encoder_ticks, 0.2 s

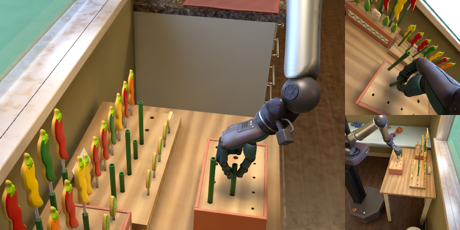R joints -20 59 42 111 65 -54 -50, 394 350 155, 0 0 -100, 98 18 0, 4, tips 14 36 125, 23 55 125, 6 54 125, -10 41 62, -21 40 56. Torso joints 821. Base. Camera 250 1181 863, 28 -78 -56, -94 -34 2
1824,2720,2527,3314,2791,1436,1479,4,14,36,125,23,55,125,6,54,125,-10,41,62,-21,40,56,821,0,0,2048

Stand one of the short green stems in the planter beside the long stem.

1820,2732,2521,3309,2780,1434,1487,0,15,40,124,23,52,125,6,53,125,-10,41,61,-21,40,56,821,0,0,2048
